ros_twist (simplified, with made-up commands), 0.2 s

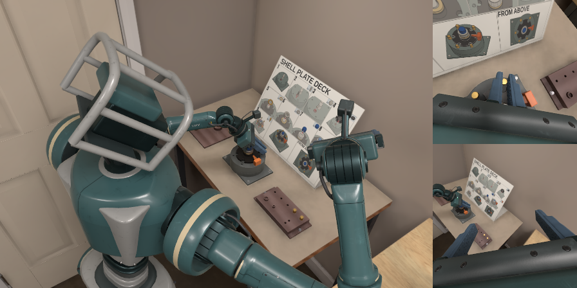R 350 -359 505, 83 25 -49, 47 -80 38, 110. L 604 -19 85, 41 -56 -72, -81 -58 0, 10. Base. Camera -273 -513 1037, 57 46 -68, 63 -78 -1

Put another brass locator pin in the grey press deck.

right_twist: {linear: {x: 0.000, y: 0.000, z: 0.000}, angular: {x: 0.00, y: 0.00, z: 0.00}}
right_gripper: {position: 0.110}
left_twist: {linear: {x: 0.000, y: 0.000, z: -0.009}, angular: {x: 0.00, y: 0.00, z: 0.00}}
left_gripper: {position: 0.000}
cmd_vel: {linear: {x: 0.000, y: 0.000}, angular: {z: 0.00}}
